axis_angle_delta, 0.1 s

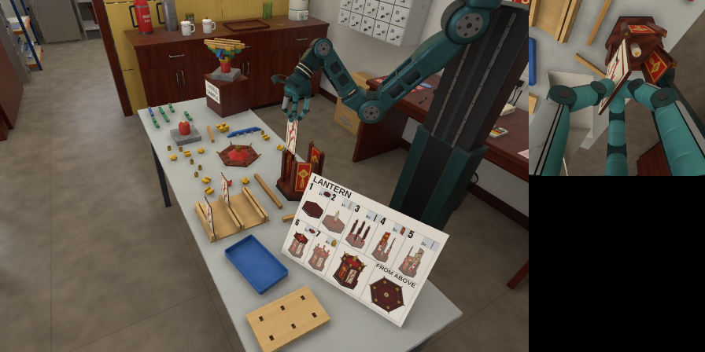R 437 -263 354, 3 0 -100, -100 0 -3, 0, tips 0 -11 152, 6 3 151, -5 3 151. Base. Camera 1021 576 896, -38 -68 -62, -88 47 2

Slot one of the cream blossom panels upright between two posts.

position: 0.0 0.0 -0.3; gripper: 1.8; thumb: 0.0 2.2 -1.3; index: -2.4 -1.4 -1.9; middle: 2.2 -1.6 -1.9
base: 0.0 0.0 0.0
